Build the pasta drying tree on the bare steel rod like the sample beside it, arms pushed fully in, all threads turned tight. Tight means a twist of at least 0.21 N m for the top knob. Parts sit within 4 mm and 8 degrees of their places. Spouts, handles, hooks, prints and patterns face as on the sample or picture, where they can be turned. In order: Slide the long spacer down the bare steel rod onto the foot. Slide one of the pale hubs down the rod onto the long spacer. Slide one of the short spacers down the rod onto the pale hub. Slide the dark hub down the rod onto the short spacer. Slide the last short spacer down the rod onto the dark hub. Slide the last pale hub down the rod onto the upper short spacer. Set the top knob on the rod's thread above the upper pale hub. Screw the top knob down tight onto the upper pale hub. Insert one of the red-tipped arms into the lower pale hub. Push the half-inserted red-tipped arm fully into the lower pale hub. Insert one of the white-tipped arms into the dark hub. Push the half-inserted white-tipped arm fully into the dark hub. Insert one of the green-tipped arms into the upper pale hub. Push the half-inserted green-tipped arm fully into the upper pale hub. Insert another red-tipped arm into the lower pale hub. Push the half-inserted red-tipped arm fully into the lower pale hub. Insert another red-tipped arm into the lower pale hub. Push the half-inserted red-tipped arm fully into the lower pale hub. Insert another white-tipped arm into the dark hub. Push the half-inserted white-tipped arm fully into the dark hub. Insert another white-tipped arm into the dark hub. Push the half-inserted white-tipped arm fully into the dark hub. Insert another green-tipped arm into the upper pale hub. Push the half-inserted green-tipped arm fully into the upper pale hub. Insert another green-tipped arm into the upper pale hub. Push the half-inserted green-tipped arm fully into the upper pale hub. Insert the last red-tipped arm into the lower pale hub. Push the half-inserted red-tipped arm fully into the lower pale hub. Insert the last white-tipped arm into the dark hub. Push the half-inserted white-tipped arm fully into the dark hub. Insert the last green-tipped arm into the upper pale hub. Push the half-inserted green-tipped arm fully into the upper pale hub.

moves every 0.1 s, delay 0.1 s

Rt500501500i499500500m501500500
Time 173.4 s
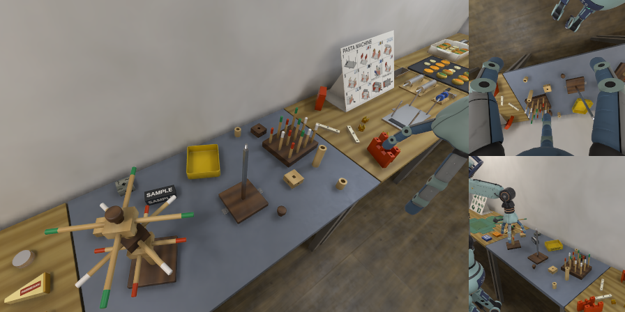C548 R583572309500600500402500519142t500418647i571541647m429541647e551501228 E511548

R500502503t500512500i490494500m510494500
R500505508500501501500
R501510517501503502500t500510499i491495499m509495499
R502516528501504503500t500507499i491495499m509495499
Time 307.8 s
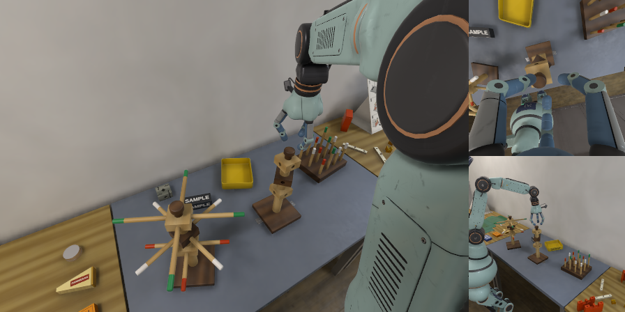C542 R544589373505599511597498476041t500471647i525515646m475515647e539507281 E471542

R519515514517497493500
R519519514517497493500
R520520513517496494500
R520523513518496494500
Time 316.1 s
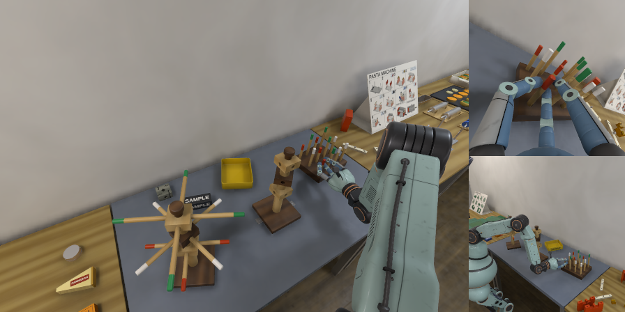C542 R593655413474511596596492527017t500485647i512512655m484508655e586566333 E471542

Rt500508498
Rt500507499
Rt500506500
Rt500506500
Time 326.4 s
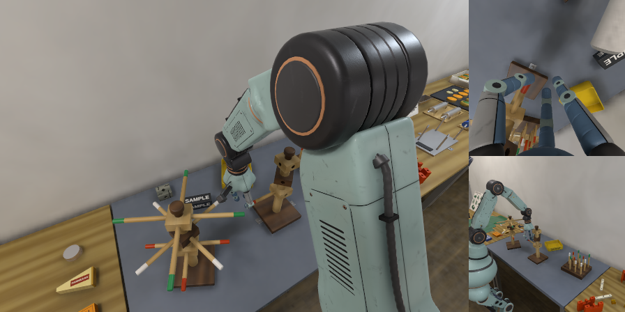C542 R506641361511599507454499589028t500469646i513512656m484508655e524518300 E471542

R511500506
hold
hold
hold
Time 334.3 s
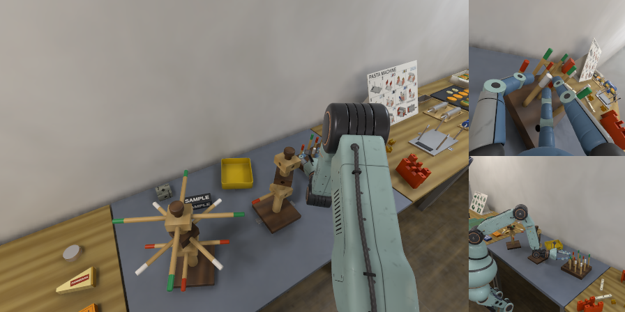C542 R585649423525512596597492476029t500468646i513512656m484508655e557558339 E471542

R500502502
hold
R500500500
hold
Rt500512498
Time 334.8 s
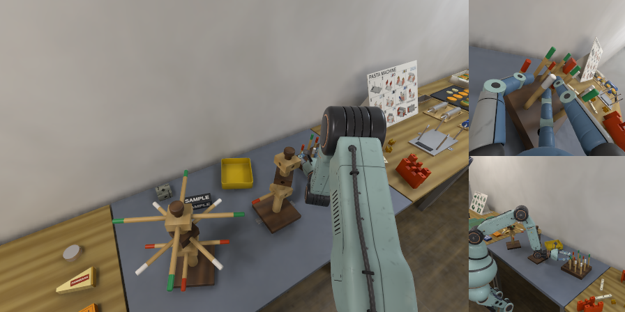C542 R585650425525512596597492476029t500468646i513512656m484508655e557560340 E471542

Rt500506502
Rt500506502
Rt500506501
Rt500508500
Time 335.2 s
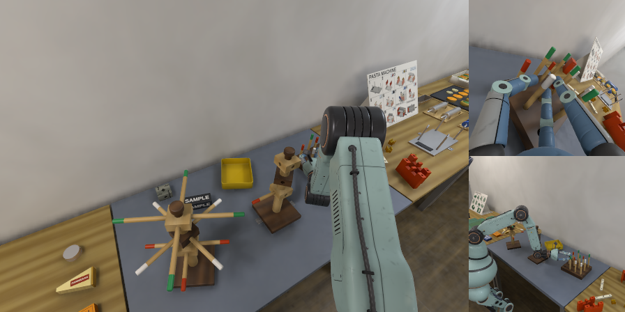C542 R585650425525512596597492476023t500476648i513512656m484508655e557560340 E471542

Rt500508500
Rt500507500
Rt500507499
Rt500506499
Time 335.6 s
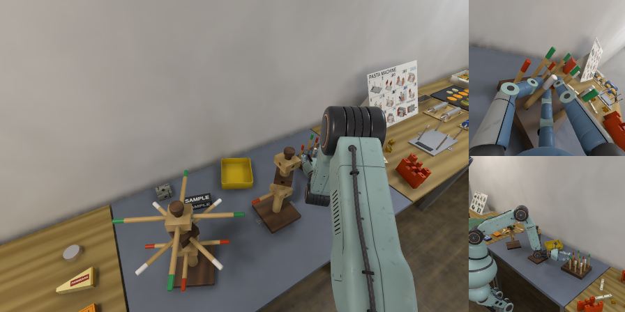C542 R585650425525512596597492476017t500486648i513512656m484508655e557560340 E471542

Rt500509498
Rt500510497
Rt500511496
Rt500510495
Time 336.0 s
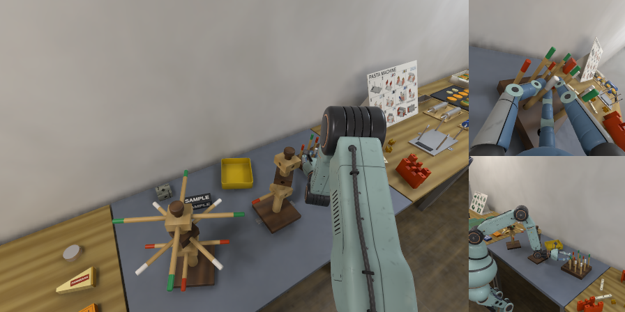C542 R585650425525512596597492476016t500490647i512515656m484511656e557560340 E471542

R500499500t500509494
R500494500t500505495
R500487500
R500476500499500499500
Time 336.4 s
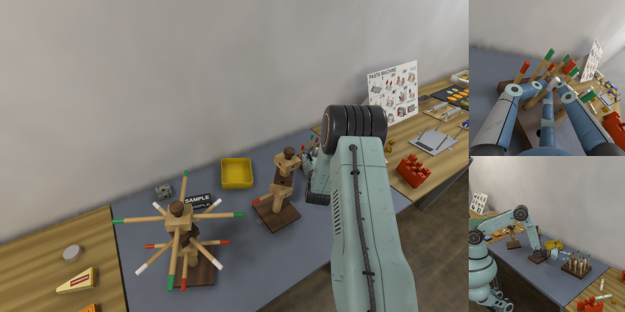C542 R585648425525512596597492476017t500492645i512517656m484512656e557559339 E471542

R499468499498499498500
R495467498495496497500
R489469499490493495500
R485472498487491492500
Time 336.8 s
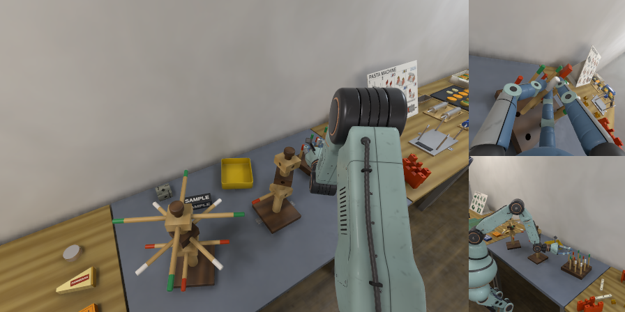C542 R583636424522517596597487480017t500491645i513516656m484512656e556547333 E471542

R482475497487491491500
R481479497486491492500
R479480498486490492500
R477482497486491491500
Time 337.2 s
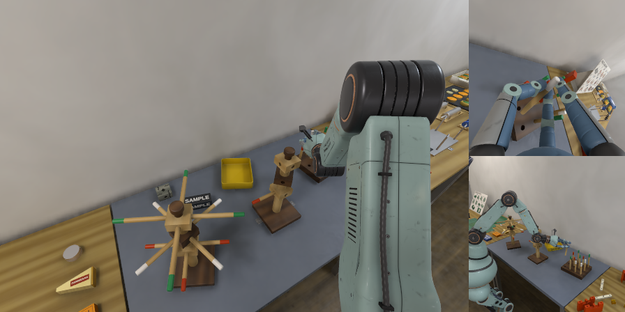C542 R575626423512534593596473498016t500491645i513516656m484512656e552532322 E471542

R475484496486491490500
R473486495486491490500
R471487495486491491500
R469489494486491491500
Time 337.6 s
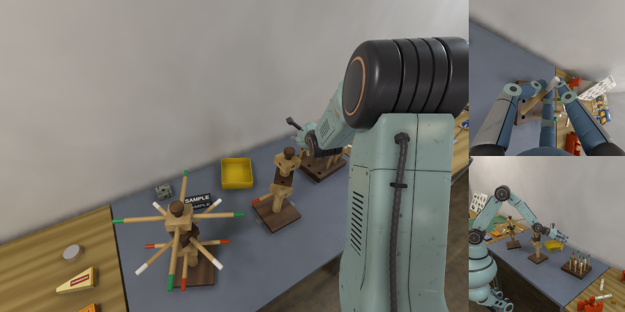C542 R564620421506551586590460517016t500491645i513516656m484512656e547523312 E471542

R468491492486491490500
R466493491487491490500
R465495490487490490500
R463497488487490490500
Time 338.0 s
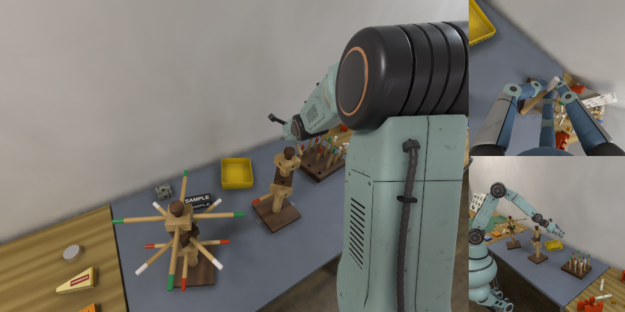C542 R550616417504566575580453537016t500491645i513516656m484512656e541518305 E471542

R463500486487490490500
R461502485487490490500
R461504483487489490500
R462505482488489491500
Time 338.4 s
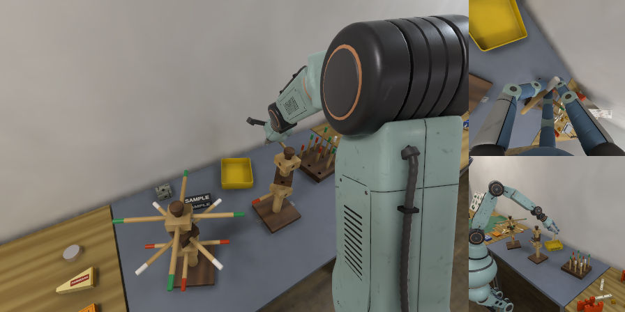C542 R534616411505579561565451557016t500491645i513516656m484512656e536516302 E471542

R463506481488489491500
R464507480488489491500
R464508478487489491500
R466508477487489491500
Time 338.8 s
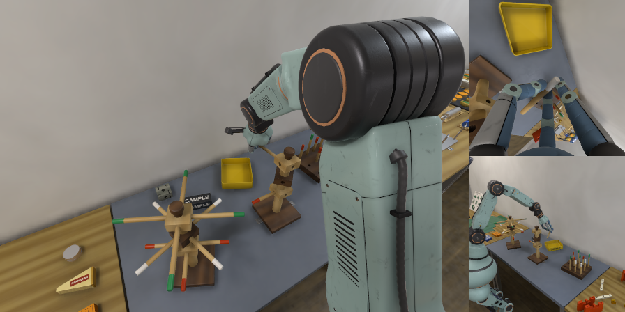C542 R518619402508588547547455576016t500491645i513516656m484512656e531517301 E471542

R469508476488489491500
R472509474488489491500
R476509472488489491500
R483508472488490492500
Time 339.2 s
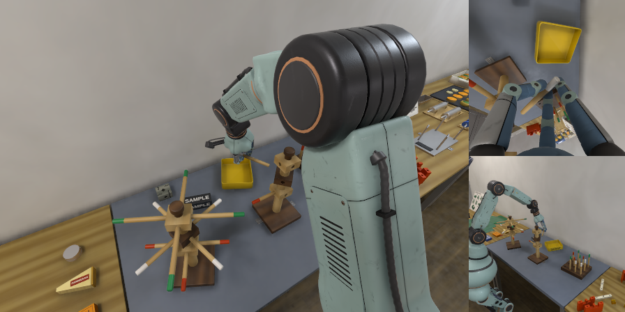C542 R505623391515593533528464589016t500491645i513516656m484512656e525518301 E471542

R491506475490492493500
R502504480493495495500
R511502486496497497500
R512501492
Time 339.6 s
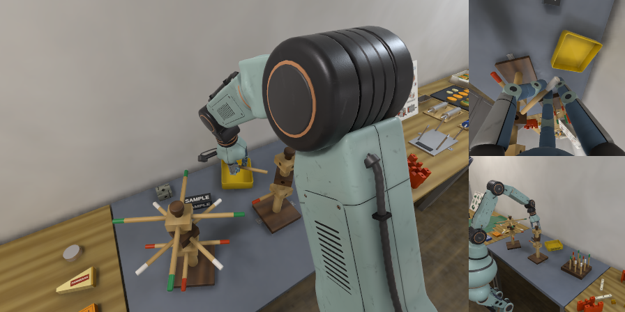C542 R503625380521595523515474595016t500491645i513516656m484512656e522518300 E471542

R509501496499500499500
R505500499
hold
hold
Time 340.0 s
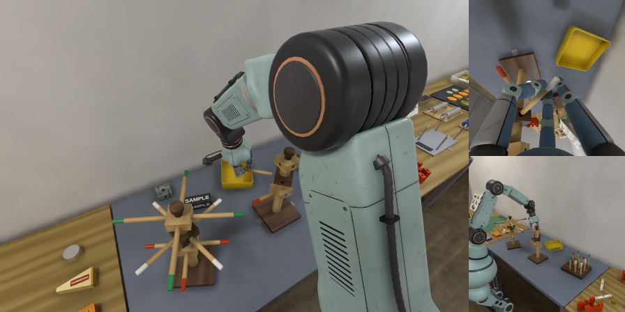C542 R507626379522595522514475596016t500491645i513516656m484512656e523517299 E471542

hold
R501499500
R502499499
R503499498500500501500
R503499498
R504500499
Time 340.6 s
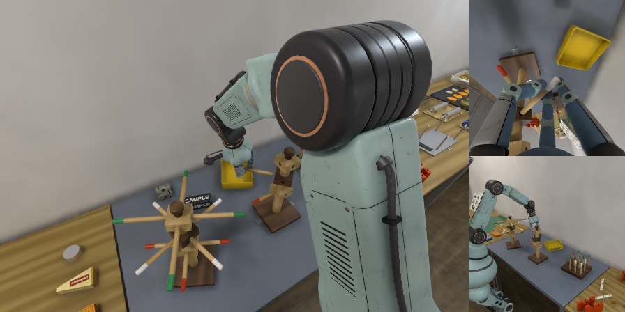C542 R507625378521595522514475596016t500491645i513516656m484512656e524517298 E471542

R505501500
R505500500
R505499499
R505499501
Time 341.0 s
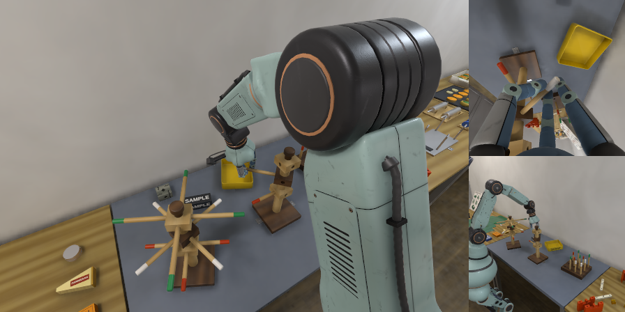C542 R509625378521595522514475596016t500491645i513516656m484512656e525516298 E471542

R505499502
R503499502
Rt500499502
R500500500t500500502
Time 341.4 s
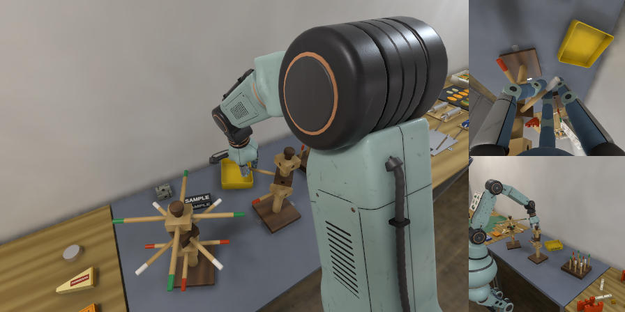C542 R511625378521595522515475596016t500491645i513516656m484511656e525516298 E471542

Rt500502501
Rt500495500
Rt500495499
Rt500495499
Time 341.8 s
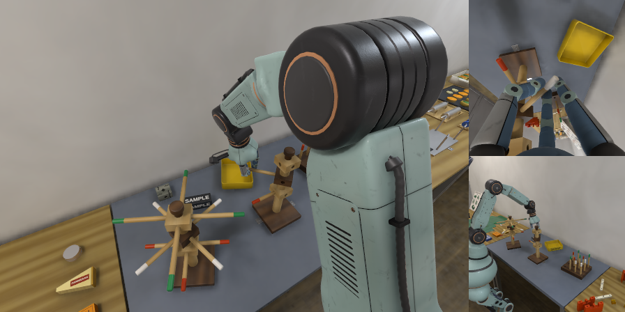C542 R511625378521595522515475596017t500487648i513514656m484510656e525516298 E471542

Rt500495499
Rt500495499
Rt500495499
Rt500493500
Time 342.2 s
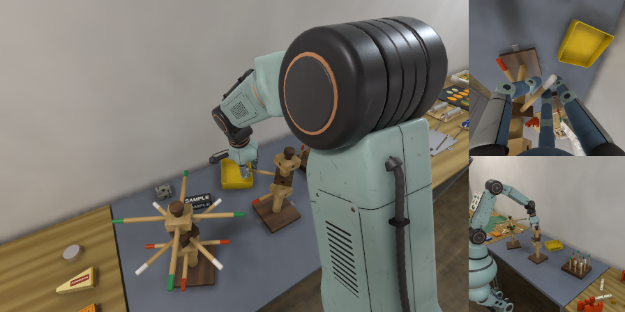C542 R511625378521595522514475596021t500480646i513512656m484508655e525516298 E471542

Rt500492500
Rt500491500
Rt500494500
hold
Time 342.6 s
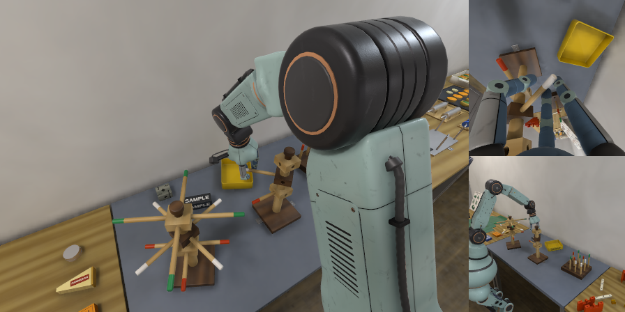C542 R511625378521595522514475596027t500471646i513512656m484508655e525516298 E471542

hold
R500500502t500501500
R498499504
R491499506
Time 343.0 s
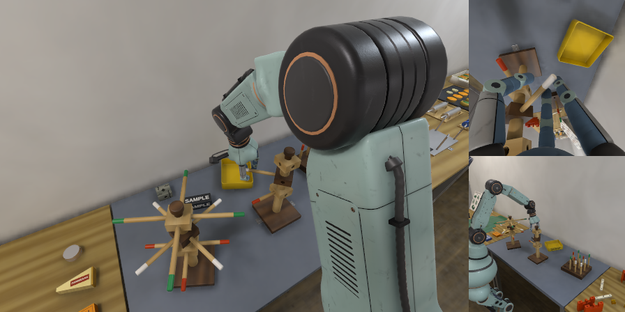C542 R511625379521595522514475596029t500468646i513512656m484508655e525516298 E471542

R483500507
R479501507t500499500
R480500506
R488500504
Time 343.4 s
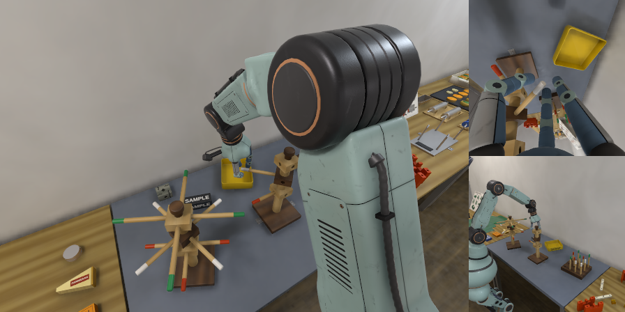C542 R505625382521595522515475596028t500469646i513512656m484508655e523519301 E471542

R496500502
hold
hold
R501499502500502501500
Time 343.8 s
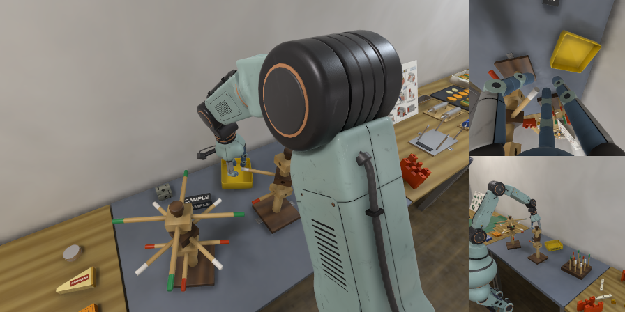C542 R502625383521595522515475596029t500468646i513512656m484508655e521520302 E471542

R503498506501504501500
R505498510502507501500
R506498511502508502500
R507498508501507502500
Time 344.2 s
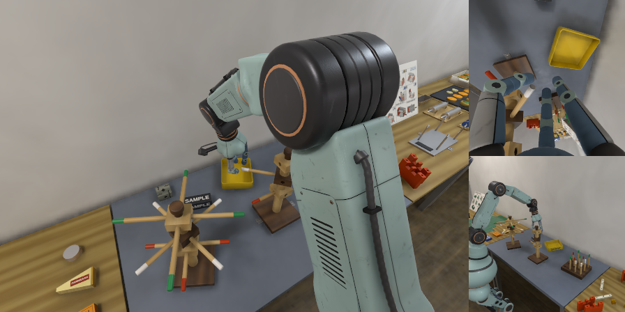C542 R503624386521595522522474594029t500468646i513512656m484508655e521520303 E471542

R508497505501505501500
R509497501
R510498498
R510498497
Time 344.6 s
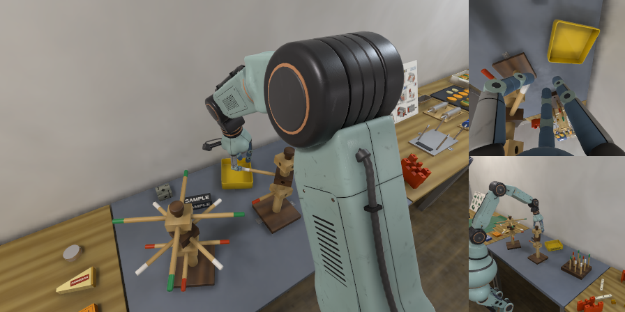C542 R507623387521595522528473592029t500468646i513512656m484508655e523520304 E471542

R508499497
hold
hold
hold
R508501498
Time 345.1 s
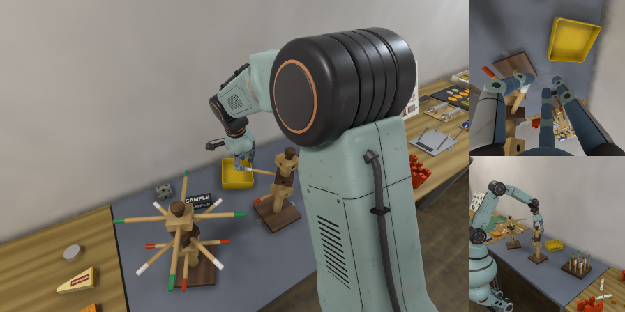C542 R509622387520595522529473592028t500469646i513512656m484508655e524519302 E471542

R510502497
R510502497
hold
hold
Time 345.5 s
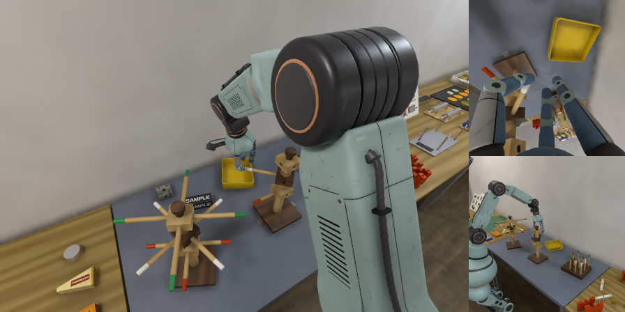C542 R509623386520596522530473591028t500469646i513512656m484508655e525519302 E471542

R504501498
R497500499
R491495500
R486490501500498500500
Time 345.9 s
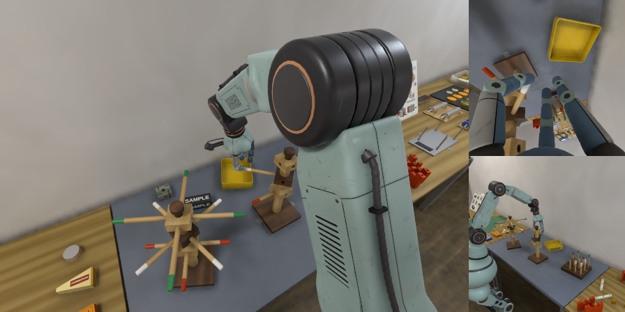C542 R507622387521595521529473592028t500468646i513512656m484508655e523520303 E471542

R490486504503500501500
R501485508506503503500
R514486514509506505500
R525489520512508506500
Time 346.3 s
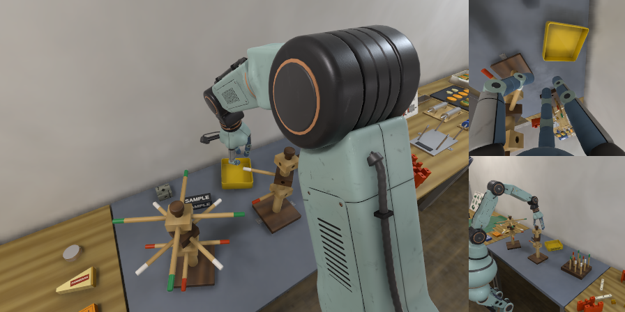C542 R505616390518595527532468589029t500468646i513512656m484508655e524518301 E471542

R531493523513509507500
R535495523514509507500
R538497523515509508500
R538498521515509508500
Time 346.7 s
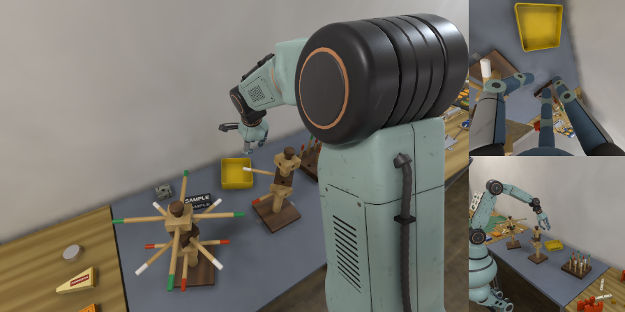C542 R519613400513589543548456576029t500468646i513512656m484508655e529516299 E471542

R539499520514508508500
R540501518514508508500
R541503516514508509500
R540505513514508510500
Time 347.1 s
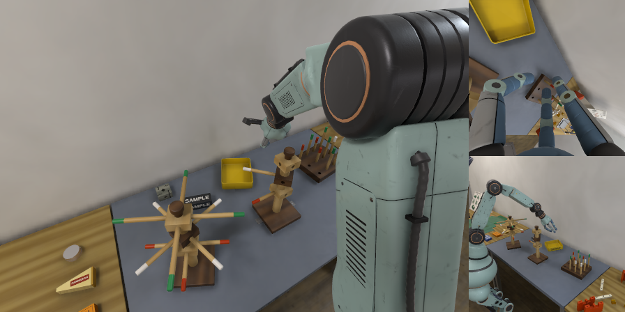C542 R536613409509580560562449559029t500468646i513512656m484508655e535515298 E471542

R533505509512506508500
R527504505509504506500
R522503503507503505500
R523504502507503507500
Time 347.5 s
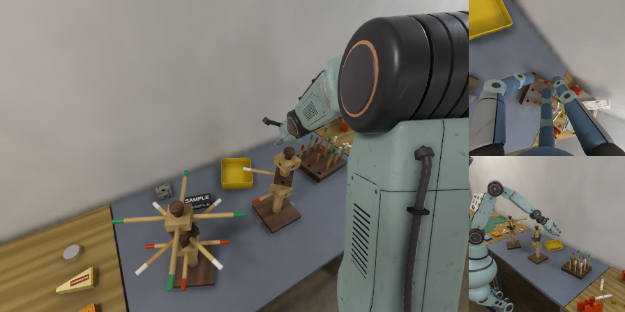C542 R549615412505570571573448545029t500468646i513512656m484508655e540515300 E471542

R531506502510504509500
R539510500512504511500
R542511498513504513500
R541512496513504513500
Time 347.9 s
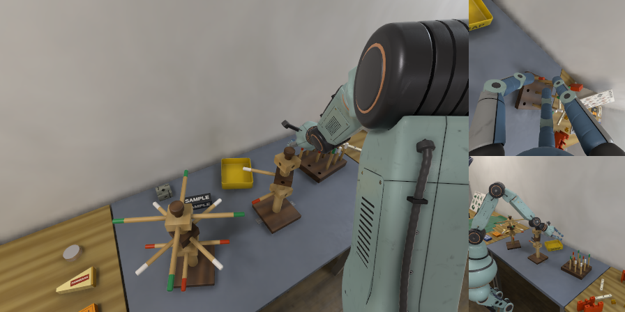C542 R563618413500559581582454534029t500468646i513512656m484508655e546517304 E471542

R540513495513504513500
R538514494513504513500
R538514494513503514500
R538515494513503514500
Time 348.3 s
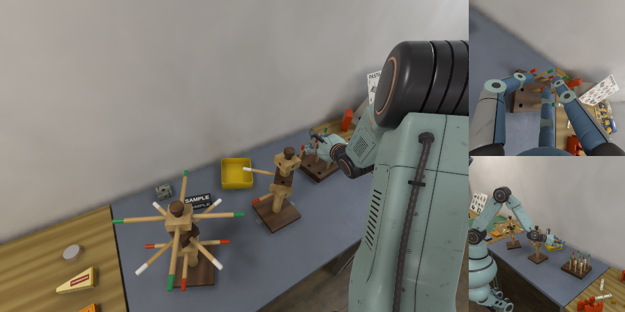C542 R580623410494542591592467521029t500468646i513512656m484508655e557523311 E471542

R537517494513502513500
R536518494513502513500
R533519496512502512500
R528521500511502511500
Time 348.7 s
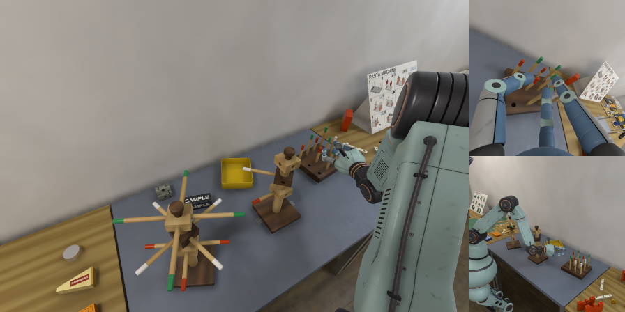C542 R596630408491523597598483513029t500468646i513512656m484508655e573535320 E471542

R519521505507502508500
R510518508504501504500
R504512508
R501507506
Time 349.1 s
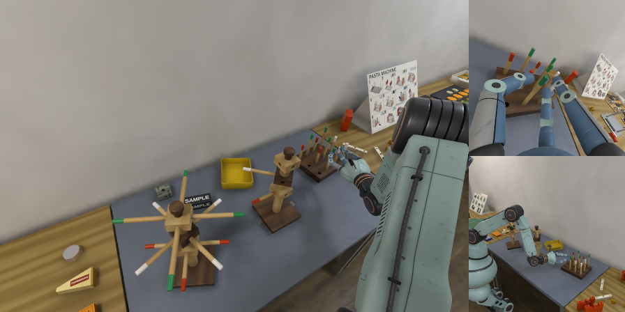C542 R603638410491513599599492511029t500468646i513512656m484508655e583549326 E471542

R500503503
hold
hold
R501504503
